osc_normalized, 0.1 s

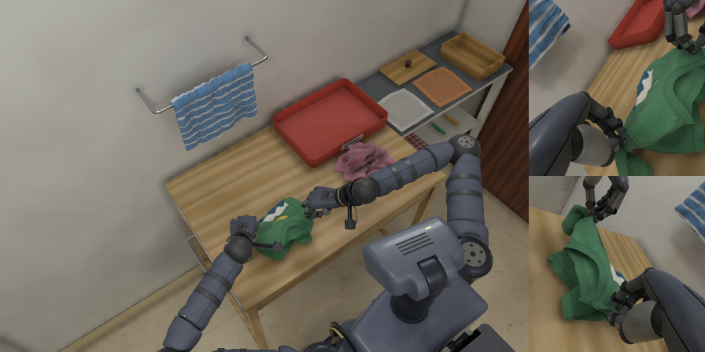R 462 -56 907, 16 9 -98, 73 66 18, 0, tips 16 45 122, 23 59 125, 3 59 125, -13 53 122, -28 54 109. L 500 153 933, 13 -5 -99, -81 57 -14, 0, tips 17 -45 122, 22 -57 126, 5 -53 125, -13 -49 122, -28 -51 109. Base. Camera -82 372 2099, 52 -26 -81, -54 -84 -8

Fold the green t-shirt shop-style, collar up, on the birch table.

[-0.001, -0.006, 0.084, -0.016, -0.001, -0.019, 1.00, 0.000, 0.000, 0.000, 0.000, 0.000, 0.000, 0.000, 0.000, 0.000, 0.000, 0.000, 0.000, 0.000, 0.000, 0.000, -0.029, 0.004, 0.049, 0.009, -0.006, 0.000, 1.00, 0.000, 0.000, 0.000, 0.000, 0.000, 0.000, 0.000, 0.000, 0.000, 0.000, 0.000, 0.000, 0.000, 0.000, 0.000, 0.000, 0.000, 0.000]
